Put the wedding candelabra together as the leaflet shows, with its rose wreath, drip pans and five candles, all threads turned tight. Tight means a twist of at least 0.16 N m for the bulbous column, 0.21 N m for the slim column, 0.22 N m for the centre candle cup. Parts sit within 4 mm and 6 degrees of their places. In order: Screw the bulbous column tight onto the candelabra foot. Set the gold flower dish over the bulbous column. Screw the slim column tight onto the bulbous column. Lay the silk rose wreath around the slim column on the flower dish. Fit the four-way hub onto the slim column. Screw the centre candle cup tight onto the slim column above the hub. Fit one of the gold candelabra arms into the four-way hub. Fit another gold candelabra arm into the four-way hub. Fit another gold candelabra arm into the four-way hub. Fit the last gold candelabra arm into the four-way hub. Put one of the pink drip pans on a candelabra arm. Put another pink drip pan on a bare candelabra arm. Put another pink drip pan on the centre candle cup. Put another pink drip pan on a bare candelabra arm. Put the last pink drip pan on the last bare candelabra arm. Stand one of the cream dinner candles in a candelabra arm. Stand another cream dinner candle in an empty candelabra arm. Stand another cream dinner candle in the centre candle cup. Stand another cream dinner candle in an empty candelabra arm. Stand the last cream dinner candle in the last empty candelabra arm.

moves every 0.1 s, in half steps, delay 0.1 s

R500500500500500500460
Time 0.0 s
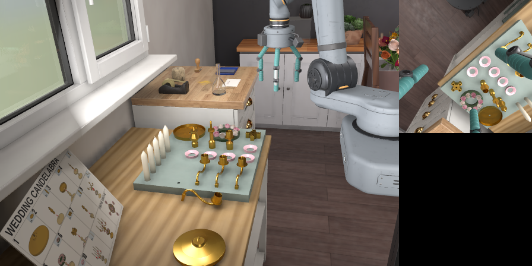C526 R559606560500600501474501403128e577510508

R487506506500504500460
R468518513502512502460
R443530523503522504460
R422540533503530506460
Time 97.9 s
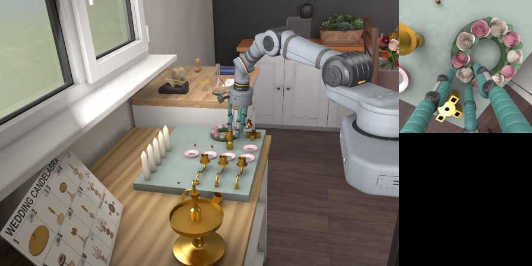C526 R525673610488599507412486546041e559570561

R500422498500498500500e513450492
R498406488498496500500
R493410455498486498500
R483426418499474496500
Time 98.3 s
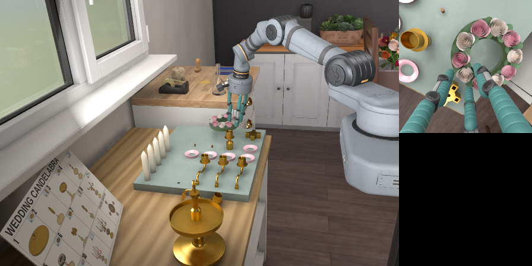C526 R525658610487599507412486545041e562559559

R475446393499468496500
R475460382497466496500
R477468380497464496500
R475470380497462496500
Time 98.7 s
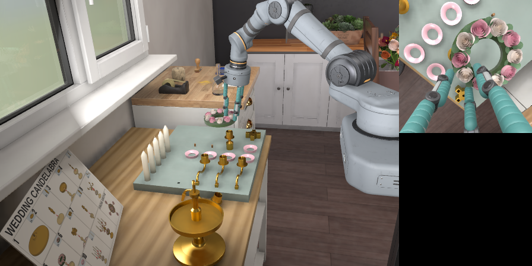C526 R520645589488599505404487524041e560540547

R473470379495462497500
R475470378495464497500
R475470378497464496500
R475470378498462498500e496470436
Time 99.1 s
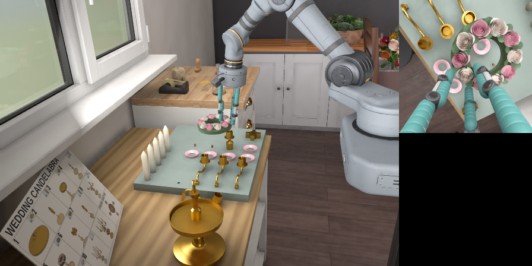C526 R515638563489599501401489497041e559529532

R473470379498462498500e499476439
R475470380496464499500
R475470380496464499500
R473470379498462498500
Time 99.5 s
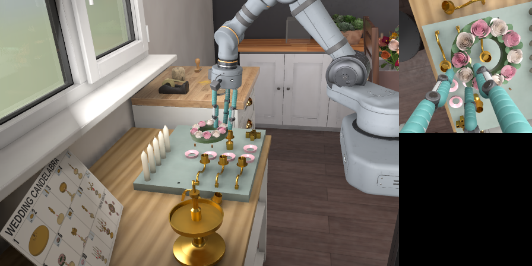C526 R509631537490599498405490470041e558522518

R473470379498462498500
R475470380498464500500
R475470382496464501500
R475470382496464501500
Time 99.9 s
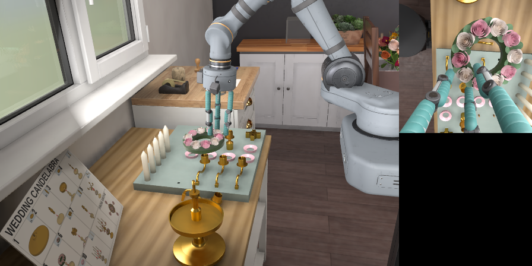C526 R503625511492600495417490445041e557518505

R473470383496464501500
R473470383496464503500
R473468383496464503500
R476472386496466503500
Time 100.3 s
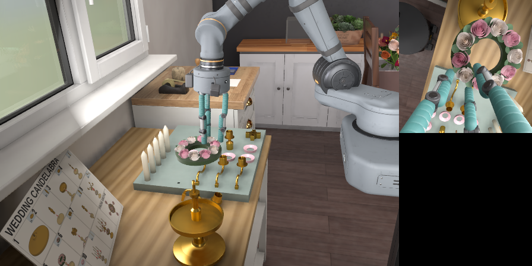C526 R497618485493599491435488425041e554516493

R479490406498472502500
R483510434498480502500
R493526467498488502500
R498530490
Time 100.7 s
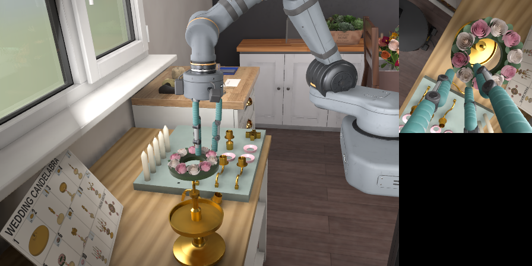C526 R493615464494599489453487413041e549517484

R500520502498500500500
hold
hold
hold
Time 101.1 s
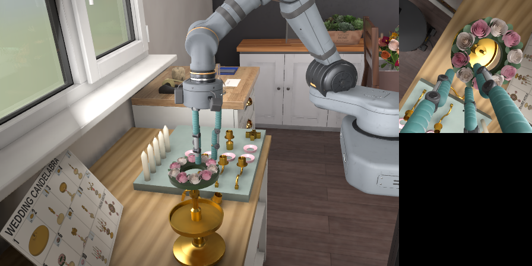C526 R492620463494599488455486412041e547518483

hold
hold
R502516502
R502534502
R500552502
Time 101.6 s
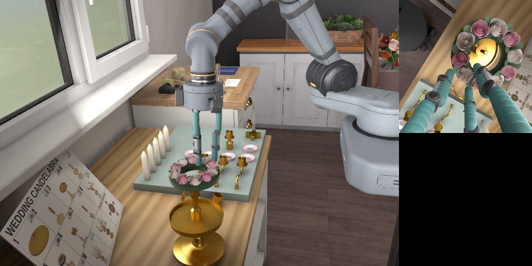C526 R493622463494599488455487412041e547518483

R500562502e476526500
R500566500e476530500
R500564500
R500556498
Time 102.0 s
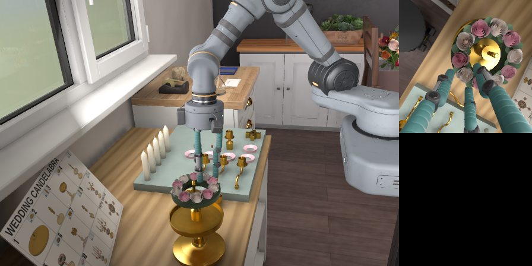C526 R492636463494599488455487412041e541524483

R499548496
R497540492
R496532490
R497524492
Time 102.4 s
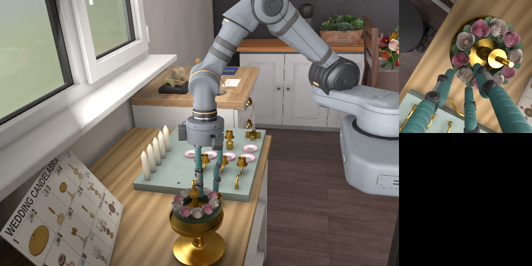C526 R492646462494599488455486412041e535529481

R499518496
R500510498
hold
hold
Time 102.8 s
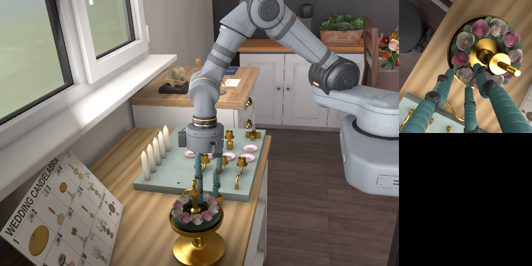C526 R492650461494599488455486412041e533532480

hold
R498502500
R498504500
R498506500
R500508500
R500508500
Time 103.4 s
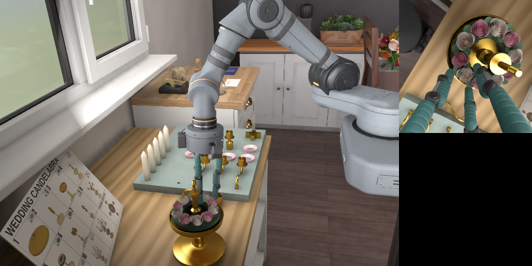C526 R491651461494599488455486412041e533532480

R500508500
R500510500
R500510500
R500506500
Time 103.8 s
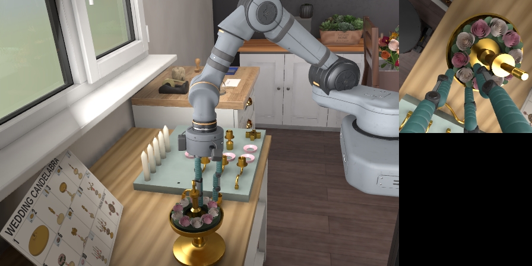C526 R491653461494599488455486412041e532533479

R500500500
hold
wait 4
R500500500500500500510
R500500500500500500505
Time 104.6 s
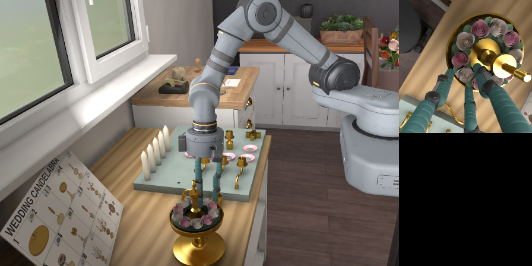C526 R491653461494599488455486412041e531534479

hold
hold
R500498500
R500486502
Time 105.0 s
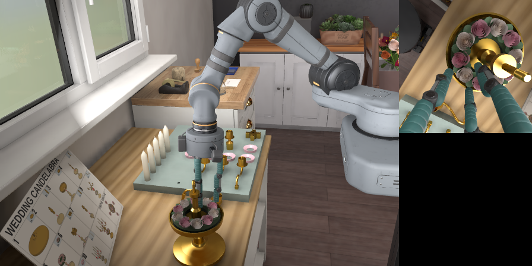C526 R491653461494599488455486412046e531534479

R503474504
R505466505
R505464507
R506462509
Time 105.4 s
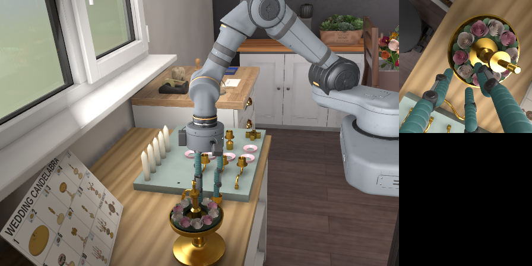C526 R492648462494599488455486412046e534530480

R506460511
R506466513
R504476512
R503488506
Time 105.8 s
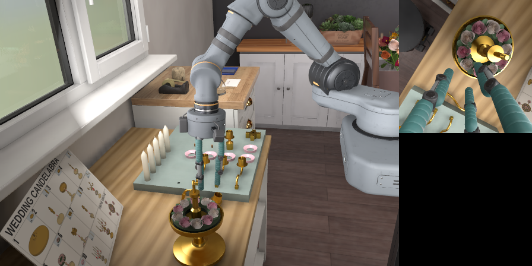C526 R493640464493599488455486412046e539526483

R500496500
hold
hold
R508506525502500500520
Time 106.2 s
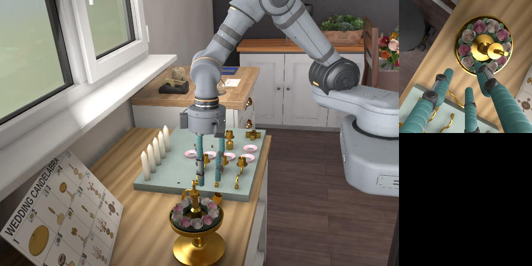C526 R493638465494599488455486412046e540525483

R518510552
R529514580502502500500
R536518600
R540520609502502498500
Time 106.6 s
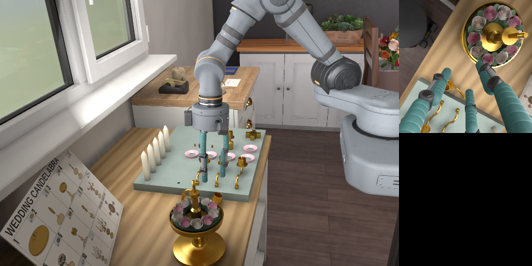C526 R497640475494599489454488412057e542524489

R540522613504500497500
R540522613
R540522611504502497500
R542522611
